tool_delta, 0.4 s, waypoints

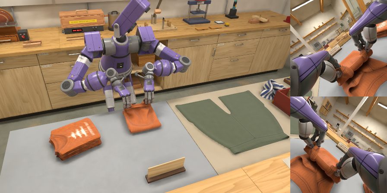R -86 830 1051, 19 94 -27, 54 -33 -78, 0, tips 14 38 125, 22 52 126, 3 52 127, -13 47 122. L 35 830 1097, 2 94 -33, -7 33 94, 0, tips 16 -47 121, 23 -57 126, 5 -56 126, -12 -49 122. Base. Camera 1721, 1 58 81, 100 -2 0

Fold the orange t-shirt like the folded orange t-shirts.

R503476525499500500500t507545473i495470484m502484491r500500500 L504524526501500500500t505468480i495528486m500515492r500500500 B500500500
